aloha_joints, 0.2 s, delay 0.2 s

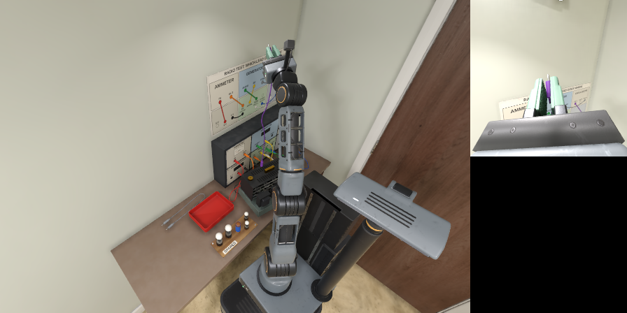R joints 125 7 30 21 34 154, -147 -364 772, -36 -87 34, -87 45 21, 10. Torso joints 365. Base. Camera 444 188 1039, -46 -57 -68, -79 62 1
[2.182, 0.116, 0.529, 0.361, 0.598, 2.691, 0.11, 0.365, 0.000, 0.000, 0.000]

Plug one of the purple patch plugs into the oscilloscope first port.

[2.182, 0.116, 0.529, 0.362, 0.598, 2.690, 0.00, 0.365, -0.070, 0.001, -0.026]
